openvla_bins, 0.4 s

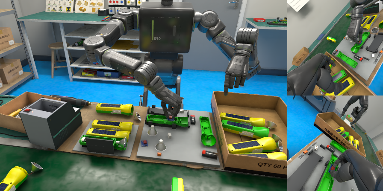R 114 84 888, 0 87 50, 99 7 -13, 2, tips 16 35 124, 16 60 125, 7 45 63, -10 43 56, -22 42 50. L 347 -27 863, -1 87 49, 51 -42 75, 39, tips 15 -10 124, 15 -83 125, 6 -44 74, -10 -40 66, -22 -39 60. Camera 1322, 1 -87 -50

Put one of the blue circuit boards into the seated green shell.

128 129 128 130 125 127 0 128 128 128 128 128 128 128 128 128 128 128 128 128 128 128 128 128 128 128 128 128 102 128 128 128 128 128 128 128 128 128 128 128 128 128 128 128
